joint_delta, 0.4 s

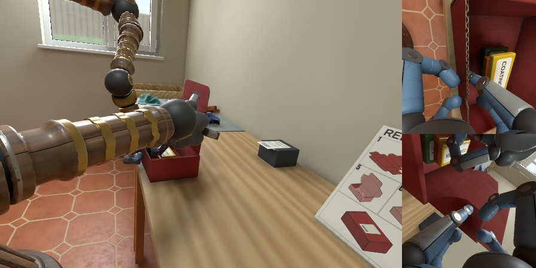R joints 61 46 -97 98 100 -36 -49, 697 -2 168, 31 89 -33, 29 24 93, 15, tips 0 -1 179, 35 0 132, 0 34 132, -34 0 132. L joints 25 84 -131 113 43 -64 -18, 585 77 21, 35 5 -94, 56 79 25, 14, tips 0 0 179, 34 0 132, 0 -34 132, -34 0 132. Torso joints 406. Base. Camera 522 -680 380, 30 90 -31, 96 -28 10

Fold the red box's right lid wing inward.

R468608505500552335509501t500500499i500500500m500500500r500500501 L500492496490498509498501t500501501i500500500m500500500r500500500 T501 B500500500
